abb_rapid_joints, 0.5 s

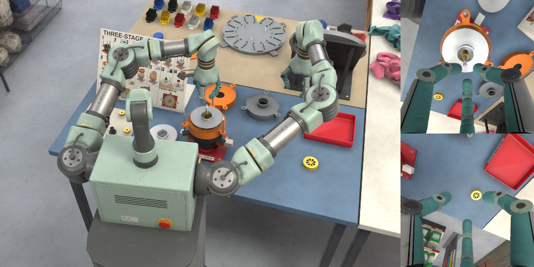R joints 124 51 -115 67 -114 123 -110, 536 -447 1110, 0 0 -100, -15 -99 0, 57, tips 0 -36 147, 32 18 146, -32 18 146. L joints 110 -6 -91 70 -109 115 90, 479 -114 1078, 0 0 -100, 62 78 0, 22, tips 0 19 146, 16 -9 146, -17 -9 146. Torso joints 341. Base. Camera -742 -261 2211, 67 9 -74, 13 -99 0
T_ROB_R: MoveAbsJ [123.6,50.5,-115.3,67.4,-114.3,122.9,-110.2], vmax, fine, tool0;
T_ROB_R: g_MoveTo 57.2;
T_ROB_R: Set_thumb [0.0,-36.5,146.6];
T_ROB_R: Set_index [31.9,18.0,146.3];
T_ROB_R: Set_middle [-31.8,18.3,146.5];
T_ROB_L: MoveAbsJ [109.8,-5.8,-91.0,69.7,-108.9,115.1,89.5], vmax, fine, tool0;
T_ROB_L: g_MoveTo 22.1;
T_ROB_L: Set_thumb [0.0,19.3,145.8];
T_ROB_L: Set_index [16.4,-9.2,145.5];
T_ROB_L: Set_middle [-16.6,-9.2,145.7];
Set_torso [341.5];
Set_base [0.0,0.0,0.0];

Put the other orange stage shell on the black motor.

T_ROB_R: MoveAbsJ [123.6,50.5,-115.3,67.3,-114.3,122.8,-110.2], vmax, fine, tool0;
T_ROB_R: g_MoveTo 57.0;
T_ROB_R: Set_thumb [0.0,-36.0,146.8];
T_ROB_R: Set_index [31.4,18.3,146.4];
T_ROB_R: Set_middle [-31.2,17.7,146.8];
T_ROB_L: MoveAbsJ [113.4,-5.3,-91.9,65.4,-107.1,118.1,83.4], vmax, fine, tool0;
T_ROB_L: g_MoveTo 26.3;
T_ROB_L: Set_thumb [0.0,21.1,146.7];
T_ROB_L: Set_index [18.2,-10.8,146.1];
T_ROB_L: Set_middle [-18.4,-10.8,146.2];
Set_base [0.0,-0.2,0.0];
